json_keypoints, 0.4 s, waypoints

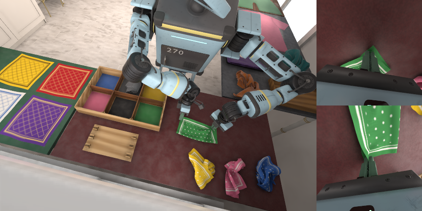R 371 76 21, 34 1 -94, 94 -2 34, 2. L 380 280 16, 0 0 -100, 71 71 0, 2. Base. Camera 785 -43 793, -51 -4 -86, -22 97 9
{"right": {"points": [330.7, 75.2, 134.3, 360.8, 76.0, 17.6, 381.0, 75.6, 24.8]}, "left": {"points": [379.4, 279.6, 135.9, 387.6, 287.8, 15.9, 371.7, 272.0, 15.8]}, "base": [0.0, 0.0, 0.000]}

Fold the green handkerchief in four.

{"right": {"points": [330.8, 75.3, 134.6, 361.8, 76.1, 18.2, 380.6, 75.7, 24.9]}, "left": {"points": [379.3, 279.6, 136.0, 389.1, 289.5, 16.1, 370.0, 270.4, 16.0]}}
